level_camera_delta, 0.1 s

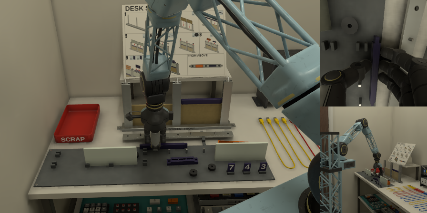R -26 735 946, -1 99 10, -3 -10 99, 13, tips 0 -16 175, 30 22 177, 0 20 180, -30 22 178. Base. Camera 761, -1 52 86, 100 1 0

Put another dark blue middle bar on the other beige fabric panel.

R500500500500500500506t500498499i500503500m500503500r500503500
